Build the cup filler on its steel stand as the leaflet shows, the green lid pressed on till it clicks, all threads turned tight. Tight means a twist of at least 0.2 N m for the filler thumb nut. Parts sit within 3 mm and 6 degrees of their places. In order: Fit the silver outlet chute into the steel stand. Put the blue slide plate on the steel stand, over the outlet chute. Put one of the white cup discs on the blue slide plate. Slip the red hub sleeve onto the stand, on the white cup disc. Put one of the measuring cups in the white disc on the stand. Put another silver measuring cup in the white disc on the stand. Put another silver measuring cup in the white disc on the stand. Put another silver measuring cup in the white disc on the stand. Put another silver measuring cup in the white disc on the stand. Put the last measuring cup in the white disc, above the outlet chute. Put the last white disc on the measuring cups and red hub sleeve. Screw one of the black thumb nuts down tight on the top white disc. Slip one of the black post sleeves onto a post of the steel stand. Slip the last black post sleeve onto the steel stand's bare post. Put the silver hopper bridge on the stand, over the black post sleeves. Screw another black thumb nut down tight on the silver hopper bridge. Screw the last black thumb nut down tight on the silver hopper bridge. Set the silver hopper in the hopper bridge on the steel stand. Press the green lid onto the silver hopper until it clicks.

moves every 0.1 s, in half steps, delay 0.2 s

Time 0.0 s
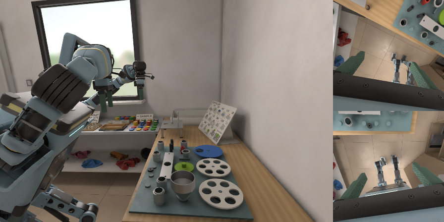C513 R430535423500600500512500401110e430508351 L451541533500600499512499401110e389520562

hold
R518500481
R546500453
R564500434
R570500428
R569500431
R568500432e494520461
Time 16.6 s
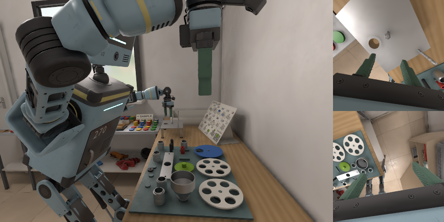C513 R514511330500600500480500402110e446491328 L495588592500600501560501420063e419542586

L545500416500500500508
L546522413
L547532412498500501508
L546536413
L546536413500500500508
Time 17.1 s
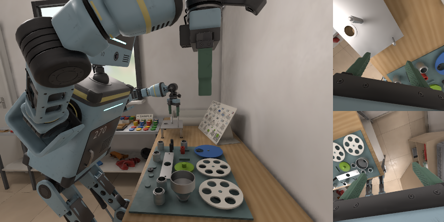C513 R514511330500600500480500402110e445491328 L506581573500600501561501421084e433536586

L546534413
L546534413499500498507
L545534416
L547536414500500500503e576486462
L546536413e581486452
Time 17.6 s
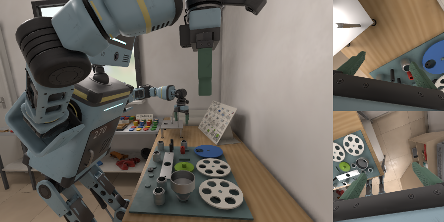C513 R514511330500600500480500402110e445491328 L521592547499600501561501421107e452532580

L546532413499500498500e578490447
L546534413e572498446
L546536413e570504440
L547534414e567508435
L547532412499498498500e566504426
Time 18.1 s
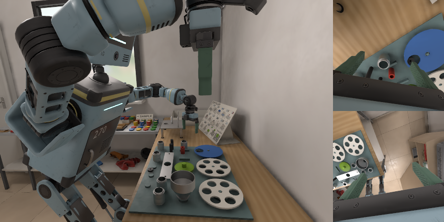C513 R514510330501600500480500402110e446491328 L532601525499600501561501421110e474529567

L544538414
L547536414
L545538416
L544540417
L536540431
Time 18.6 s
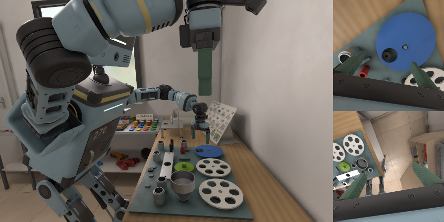C513 R514511330500600500480500402110e446491328 L547612500499600501562501422110e492532547

L528538451
L515524476
L505508492
hold
hold
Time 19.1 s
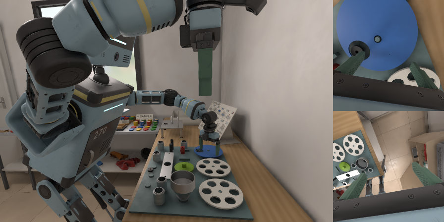C513 R514511330500600500480500402110e446491328 L555622484499600501562501421110e500540529

L499512503
L499522503
L499524503
L500518500
hold
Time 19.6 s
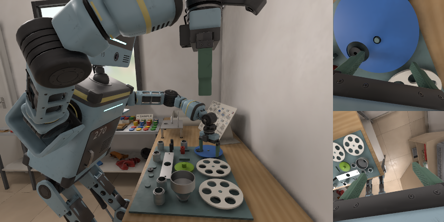C513 R514511330500600500480500402110e446491328 L555624484500600501562501421110e500541529

hold
L501500502500500500478
hold
L500500500
hold
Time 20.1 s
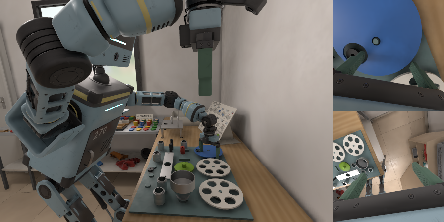C513 R514511330500600500480500402110e446491328 L555626484500600501562501421103e500542528

hold
hold
L498480504
L493458512
L484444534
L470440560
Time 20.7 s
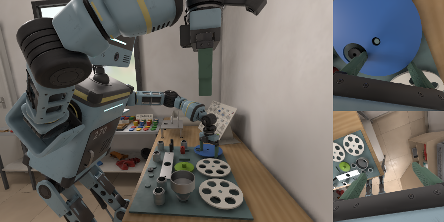C513 R514511330500600500480500402110e446491328 L555624485500600501562500421098e500541529

L464436576e464456581
L461438580
L460440581
L460442581501498502500
L458442582
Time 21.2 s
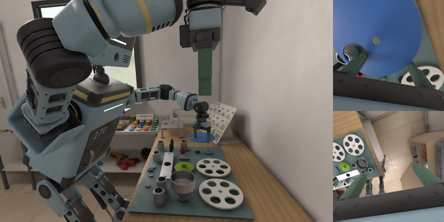C513 R514511330500600500480500402110e446491328 L547609500500600500562500421098e491531548

L459442584
L459444584
L461444583
L461442583
L459444584500498500500
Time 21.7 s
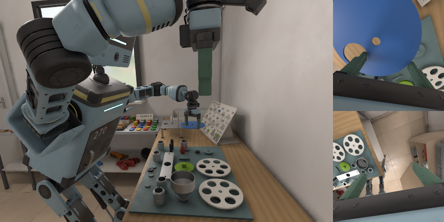C513 R514511330500600500480500402110e446491328 L535591524500600500563500422098e474527567

L457458588
L458470589
L456484593
L454494594
L454500597501498502500
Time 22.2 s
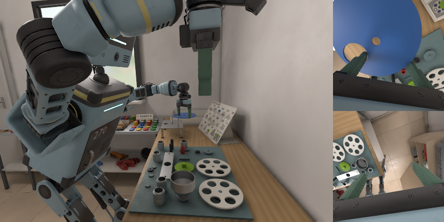C513 R514511330500600500480500402110e446491328 L523580548501600500563500423098e455529579

L454500597
L454500597
L455504596e442528509
L454516594e447532506
L457528588
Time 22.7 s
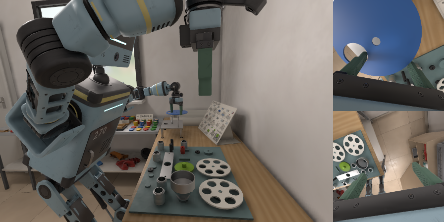C513 R514511330500600500480500402110e446491328 L510579574500600500564500423098e436536585

L469542566502498499500
L481550541
L491532520
hold
L500500500500500500500
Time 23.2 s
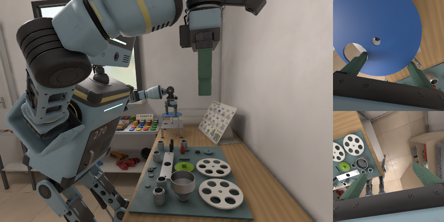C513 R514511330500600500480500402110e446491328 L501589592500600501565501424098e425541586

hold
hold
L502506499
L502510499
L499510498
L499508498
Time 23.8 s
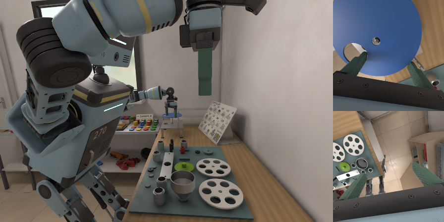C513 R514511330500600500480500402110e446491328 L501590592500600501565501424098e424541586

L500508500
L500508500
L500510500
L500512500
L500512500
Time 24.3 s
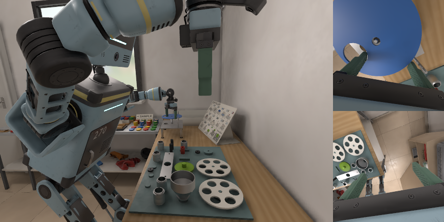C513 R514511330500600500480500402110e446491328 L501593592500600501565501424098e424541586

L500512500
L500520500
L500532500e502510499
L500536500
L500536500
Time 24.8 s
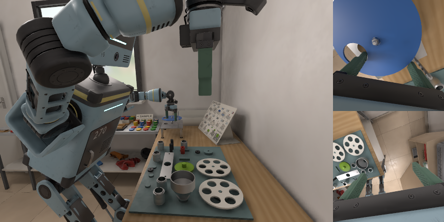C513 R514511330500600500480500402110e446491328 L500598592500600501565501424098e424541586

L500538500
L500536500
L500524500
L500512500
hold
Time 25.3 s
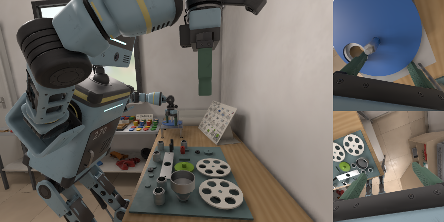C513 R514510330500600500480500402110e446491328 L500608592500600501564501424098e425542586

L500502500
hold
hold
L500502500497500499510
L500502500497500499507
L500502500500500500500
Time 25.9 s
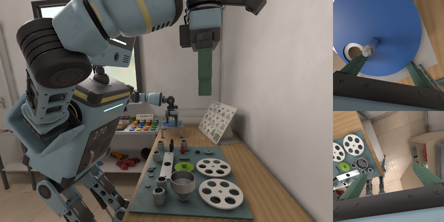C513 R514511330500600500480500402110e446491328 L500609592499600501565501424098e425542586

hold
L500486500
L498458501
L499428498
L501406494e500500500
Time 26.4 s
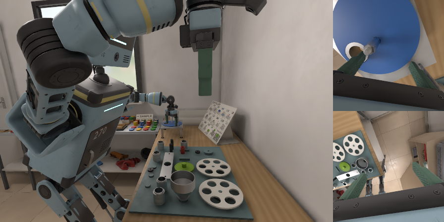C513 R514511330500600500480500402110e446491328 L500608592499600501565501424105e425542586

L506398487500498500500e509502499
L509398477500496500500
L515412457500492500500
L521436434501490502500
L527466418501488502500
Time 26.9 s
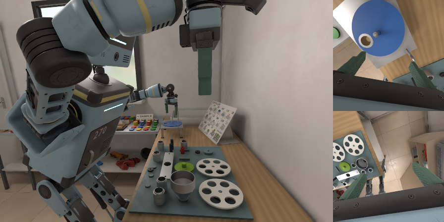C513 R514510330500600500480500402110e446491328 L502581588500600500566500425105e426541586

L531500408498486501500
L531522405498486501497
L533530404500486500500
L533532404499486498500
L533532404499486498500
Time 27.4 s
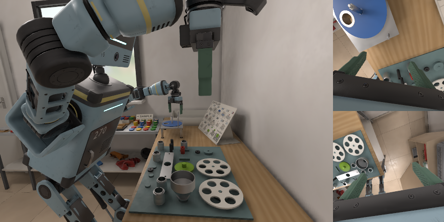C513 R514511330500600500480500402110e446491328 L510577565499600501575501434102e436536585

L531532405500486500497
L531532405498486501500
Re500500500 L533532404497486499500e567476468
L533532404499486498500
L534528406501486497497
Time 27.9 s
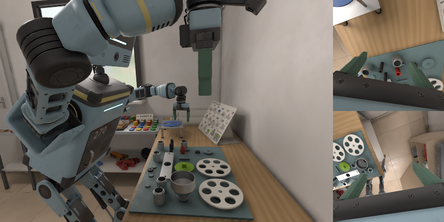C513 R514511330500600500480500402110e446491328 L520587539499600500583501445099e453531580

L531532405500486500500
L533532404500486500500
L533532404499486498500
L533530404499486498500e568494432
L533530407499486498500
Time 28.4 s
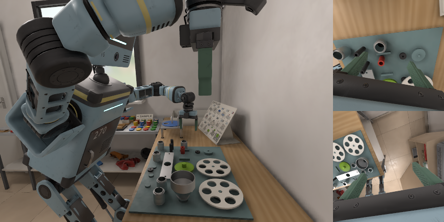C513 R514510330500600500480500402110e446491328 L529595512499600501590501456096e474527567

L533530404499486498500
L531532405500486500500
L533532404500486500500
L531532405499486498500
L531532405499486498500e539516410
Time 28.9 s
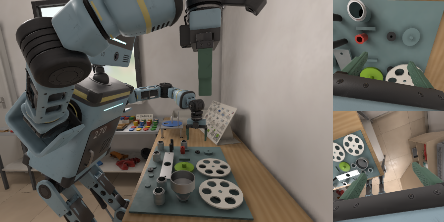C513 R514511330500600500480500402110e446491328 L539604487499600501595501469096e491528547

L533534407499486498500e535518403
L533536407499488498500
L533538407499488498500
L529540417500488500500
L524540434499490498500
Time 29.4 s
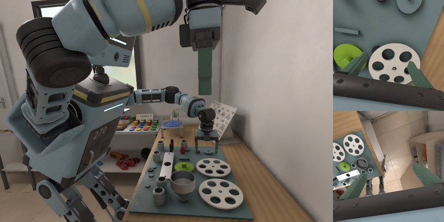C513 R514510330501600500480500402110e446491328 L548614461500600500598501482096e502534521

L516532459499494498500
L507516486
hold
hold
L500500500
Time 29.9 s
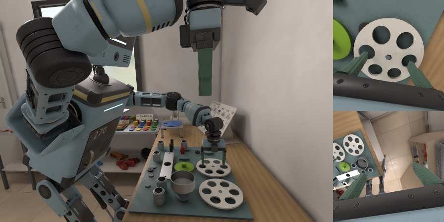C513 R514511330500600500480500402110e446491328 L552621449499600500599501488096e504542503

L502506499
L502516499
L501524502
L501522502
L500516500
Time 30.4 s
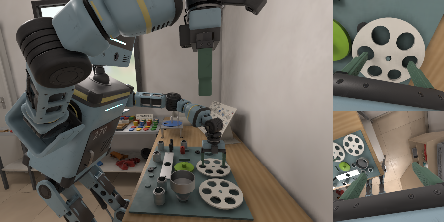C513 R514511330500600500480500402110e446491328 L552623449500600500599500488096e504543502

hold
hold
L500500500500500500469
hold
hold
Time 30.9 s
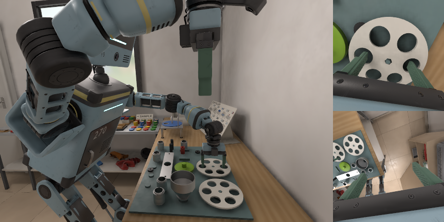C513 R514511330500600500480500402110e446491328 L552626449500600500599500488093e503545502

hold
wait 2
L501478504
L496458512
L489446541
L478446572
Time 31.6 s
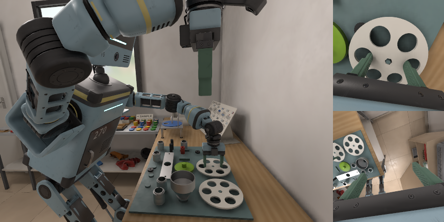C513 R514511330500600500480500402110e446491328 L552625449500600500599500488073e503544502

L472450592500498500500
L471456598501498502490e480460604
L469460599e472462600
L469460599e465468597
L469462599
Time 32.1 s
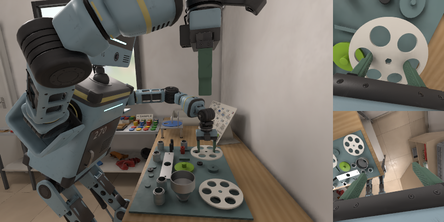C513 R514511330500600500480500402110e446491328 L546611468500600500599500488073e501533525

L470462601
L470460601
L469460599500498500500
L469460599
L471460598
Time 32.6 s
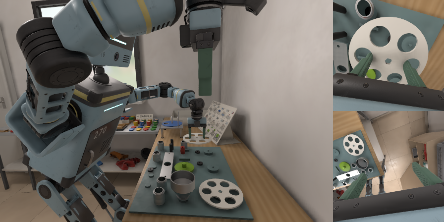C513 R514511330500600500480500402110e446491328 L539602492500600500599500488073e489527551

L471462598e434496564
L470462601e431500562
L470462601e427506553
L471462598e430512546
L471460598e431514540
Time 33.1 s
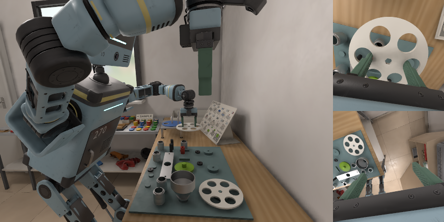C513 R514510330500600500480500402110e445491328 L529590521500600500599500489073e470526570

L469462599501498502500e433516537
L470468601
L470478601
L471490602
L471496605
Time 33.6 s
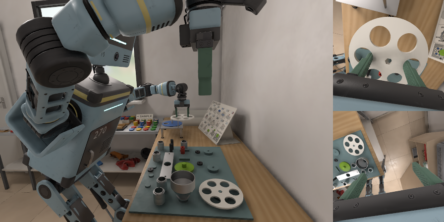C513 R514510330501600500480500402110e445491328 L521581546500600500600500490073e451530581

L469500606500498500500
L468500605e453524509
L468500605e461524506
L470504603e467520505
L471516602e473514503
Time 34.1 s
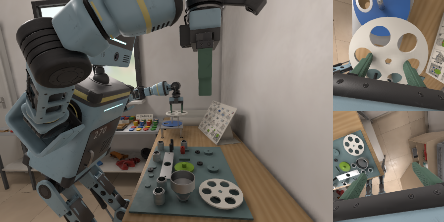C513 R514511330500600500480500402110e446491328 L511579577500600500600500491073e436536585

L473530594
L480544572
L489550545
L495534522
hold
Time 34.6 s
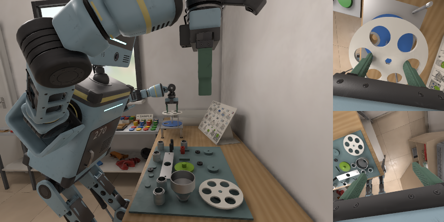C513 R514510330500600500480500402110e446491328 L503584601499600500600501491073e429540586

hold
hold
L500504500500498500500
L501510497
L501510497500498500500
